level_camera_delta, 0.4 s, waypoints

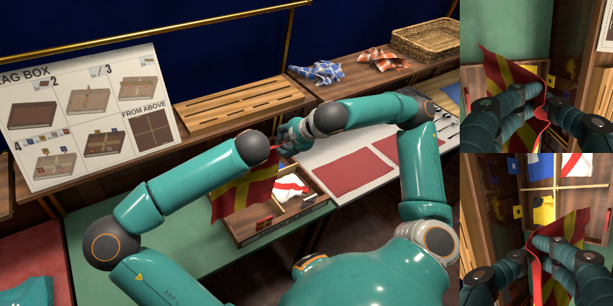R 157 587 612, -28 82 49, 39 57 -72, 0, tips 0 -7 146, 12 4 147, -12 5 147. L -15 584 520, -27 81 51, -39 -58 71, 0, tips 0 9 146, 12 -2 147, -12 -2 147. Base. Camera 1795, 1 71 70, 100 -2 0

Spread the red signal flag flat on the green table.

R499500500500500500500t500514493i500489495m500490496 L499500500t500487494i500510495m500511495 B506525500
